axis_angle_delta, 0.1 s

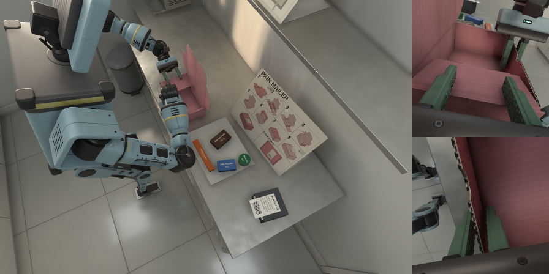R 360 -21 32, -1 14 -99, 100 -1 -1, 16. L 442 134 88, -1 -98 -19, -100 1 0, 61. Base. Camera 235 -677 1071, 19 39 -90, 90 -44 0

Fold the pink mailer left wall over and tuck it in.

right position: 0.4 0.3 4.7; rotation: 0.44 0.90 0.00 0.5
left position: -0.1 0.3 -1.3; rotation: 0.96 0.06 0.27 1.6; gripper: 6.0
base: 0.0 0.0 0.0
